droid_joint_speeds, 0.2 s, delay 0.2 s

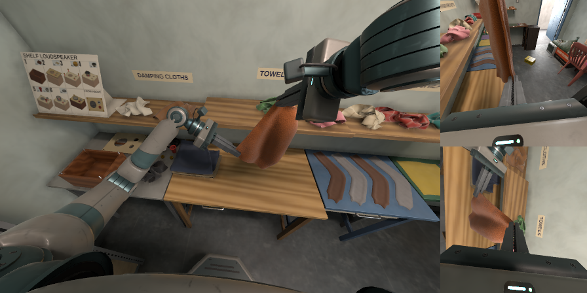R joints 113 41 -77 144 75 -95 14, 512 -125 1398, 73 15 -67, 68 -7 73, 3. L joints 40 25 -34 111 94 -80 -32, 510 -23 1169, -17 -86 -48, -98 12 12, 3. Torso joints 889. Base. Camera 135 7 1613, 67 7 -74, 10 -100 0

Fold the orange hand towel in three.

[-0.12, 0.28, 0.05, -0.03, 0.08, 0.25, -0.11, 0.99, 0.15, 0.16, -0.04, 0.38, -0.42, -0.07, 0.45, 1.00, 0.000, 0.000, 0.000, 0.00]
